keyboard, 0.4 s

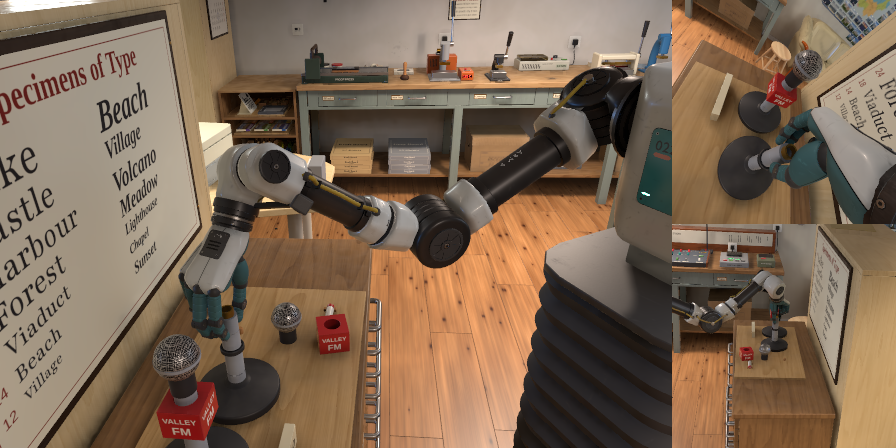R -170 448 585, 0 100 2, -44 1 -90, 25, tips 15 26 125, 23 66 125, 7 66 125, -10 40 66, -22 39 59. Base. Camera 597, -1 45 89, 100 3 0

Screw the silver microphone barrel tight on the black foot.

> r1 s1 q17 x7 thumb 0 -2 0 index 0 -5 0 middle 0 -5 0
